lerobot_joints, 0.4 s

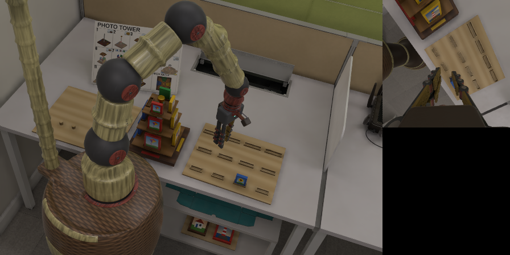R joints 19 12 39 98 1 33 -97, 501 -156 208, -2 2 -100, 97 -23 -2, 30. Torso joints 307. Base. Camera -556 -586 1454, 60 33 -73, 56 -82 9
{"j1.pos": 18.8, "j2.pos": 11.6, "j3.pos": 39.0, "j4.pos": 97.5, "j5.pos": 1.4, "j6.pos": 32.8, "j7.pos": -96.5, "grip.pos": 23, "t1.pos": 307.5, "forward.pos": 0.0, "left.pos": 0.0, "turn_left.pos": 0.0}

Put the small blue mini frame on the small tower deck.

{"j1.pos": 28.2, "j2.pos": 21.8, "j3.pos": 40.2, "j4.pos": 89.5, "j5.pos": 0.0, "j6.pos": 29.0, "j7.pos": -127.9, "grip.pos": 23, "t1.pos": 307.5, "forward.pos": 0.0, "left.pos": 0.0, "turn_left.pos": 0.0}
